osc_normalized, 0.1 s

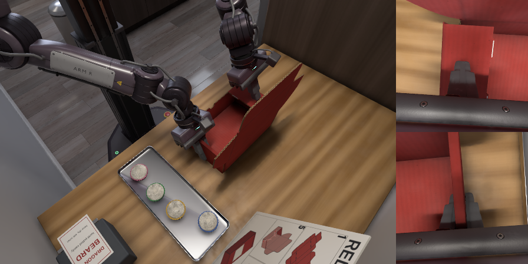R 498 -49 821, 44 0 -90, 1 -100 1, 9. L 497 164 903, 33 15 -93, 1 -99 -16, 0. Base. Camera 743 -278 1448, -42 36 -84, 69 72 -4

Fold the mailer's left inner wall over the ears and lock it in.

[0.000, 0.000, 0.000, 0.000, 0.000, 0.000, 0.86, -0.002, 0.004, -0.001, 0.000, 0.000, 0.000, 1.00, 0.000, 0.000, 0.000]
